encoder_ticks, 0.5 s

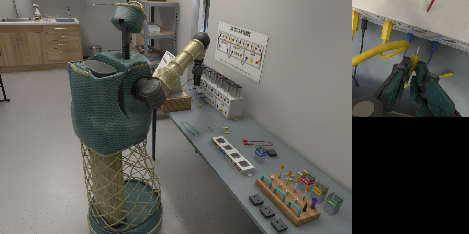R joints 119 -7 38 69 -37 -58 67, 859 154 149, 4 -1 -100, -36 -93 -1, 12. Torso joints 628. Base. Camera -793 -1291 957, 62 63 -46, 73 -68 5
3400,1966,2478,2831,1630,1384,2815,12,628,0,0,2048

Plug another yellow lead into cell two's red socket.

3374,1963,2480,2782,1622,1365,2792,6,629,0,0,2048
